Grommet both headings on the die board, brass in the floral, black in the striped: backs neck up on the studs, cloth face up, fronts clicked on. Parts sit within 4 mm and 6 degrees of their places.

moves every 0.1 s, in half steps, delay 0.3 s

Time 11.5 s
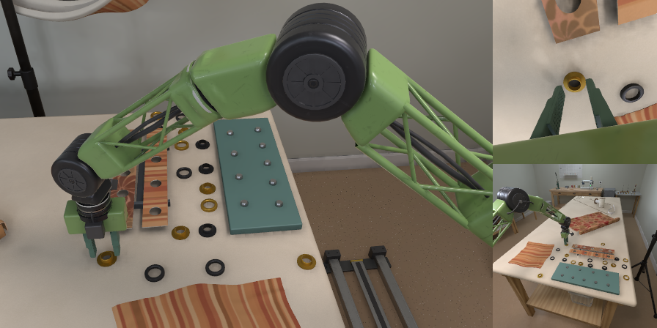C538 R432693410500600500599500513038e525565388

hold
R500502500
hold
hold
R500500500500500500480
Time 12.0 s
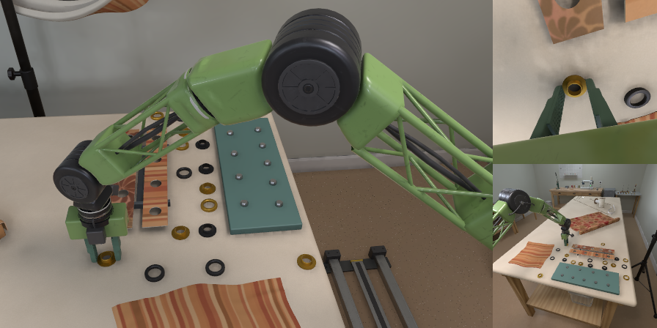C538 R432697410500600500599500513038e524567389

hold
hold
hold
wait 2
R500490500
R500470500500500500490
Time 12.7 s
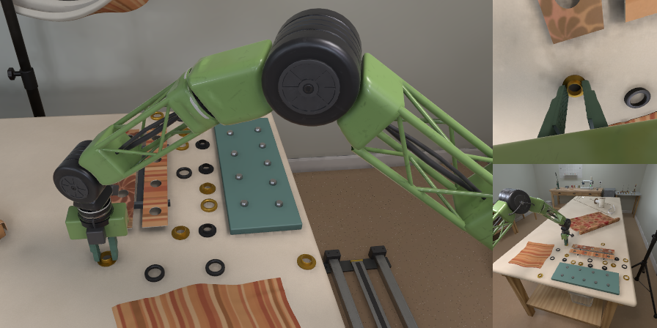C538 R432697410500600500599500513025e524567389

R515452510
R541442526
R565450544
R582472552
R589492558
